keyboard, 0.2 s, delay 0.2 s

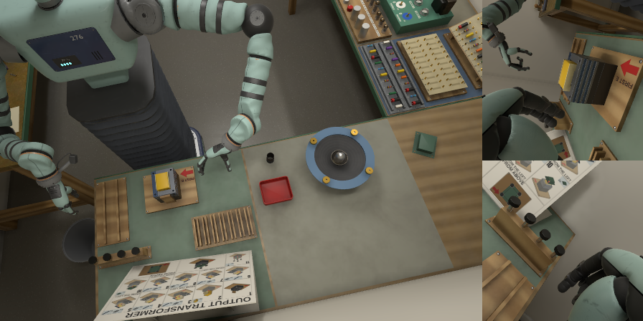R -600 924 234, 0 100 0, 19 0 -98, 28, tips 13 11 104, 13 67 105, 5 37 62. L -147 938 347, -6 86 -50, 99 12 9, 78, tips 12 6 105, 18 -85 105, 3 -84 105. Base. Camera 1097, -6 93 37, 100 7 0

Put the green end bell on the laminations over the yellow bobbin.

L> d18 r1 w1 i1 q8
